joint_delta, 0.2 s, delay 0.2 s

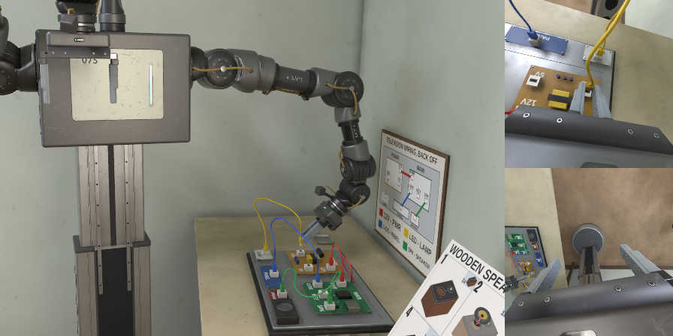R joints 151 14 -118 124 -46 42 -158, 373 -101 544, 0 0 -100, 0 -100 0, 110. L joints 3 87 -86 81 -23 48 157, 47 556 87, -17 -68 -71, -97 24 0, 15. Torso joints 924. Base. Camera 1480 -171 640, -91 35 -21, 35 94 2

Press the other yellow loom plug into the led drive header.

L498490500490503498498485 B500500500
